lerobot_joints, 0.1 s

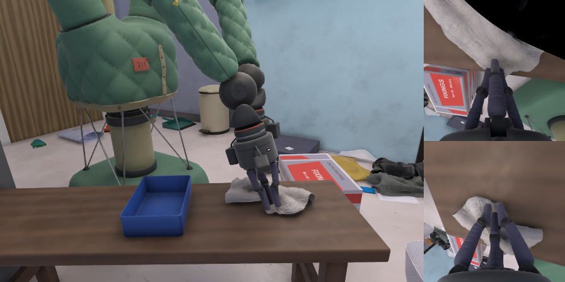R joints 10 90 6 50 -54 19 -121, 694 -164 359, 32 1 -95, -36 -92 -13, 14. L joints -11 95 9 49 -42 26 25, 618 -69 359, 18 -7 -98, -38 -93 0, 14. Torso joints 20. Camera 897 -624 674, -58 75 -33, 80 60 -5
{"right_j1.pos": 9.8, "right_j2.pos": 89.8, "right_j3.pos": 6.1, "right_j4.pos": 50.4, "right_j5.pos": -53.9, "right_j6.pos": 18.7, "right_j7.pos": -121.2, "right_grip.pos": 13, "left_j1.pos": -10.9, "left_j2.pos": 95.4, "left_j3.pos": 8.5, "left_j4.pos": 48.6, "left_j5.pos": -42.3, "left_j6.pos": 26.0, "left_j7.pos": 25.1, "left_grip.pos": 14, "t1.pos": 20.4}

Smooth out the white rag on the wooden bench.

{"right_j1.pos": 10.1, "right_j2.pos": 91.2, "right_j3.pos": 5.4, "right_j4.pos": 49.3, "right_j5.pos": -53.2, "right_j6.pos": 18.7, "right_j7.pos": -122.1, "right_grip.pos": 13, "left_j1.pos": -10.7, "left_j2.pos": 96.6, "left_j3.pos": 8.1, "left_j4.pos": 47.5, "left_j5.pos": -42.1, "left_j6.pos": 26.0, "left_j7.pos": 24.6, "left_grip.pos": 14, "t1.pos": 20.3}
